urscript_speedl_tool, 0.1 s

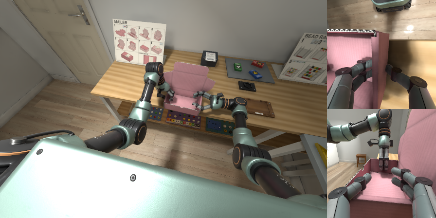R 191 543 416, -97 7 22, 21 -11 97, 41, tips 0 -30 145, 12 28 147, -12 29 146. L 26 593 468, 30 95 -3, -91 30 28, 17, tips 0 15 144, 12 -19 145, -12 -19 146. Base. Head 13 57. Camera 619, 0 84 54, 100 0 0

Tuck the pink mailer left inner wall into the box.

speedl(in_tool([-0.001, 0.002, 0.004, 0.00, 0.00, 0.00]), a=5) # right
rq_move(170) # right
set_thumb([0.000, 0.000, 0.000]) # right
set_index([0.000, 0.000, 0.000]) # right
set_middle([0.000, 0.000, 0.000]) # right
speedl(in_tool([-0.002, 0.001, -0.010, 0.47, 0.01, -0.02]), a=5) # left
rq_move(250) # left
set_thumb([0.000, 0.000, 0.000]) # left
set_index([0.000, 0.000, 0.000]) # left
set_middle([0.000, 0.000, 0.000]) # left
set_base([0.000, 0.000, 0.00])
set_head([0.00, 0.00])
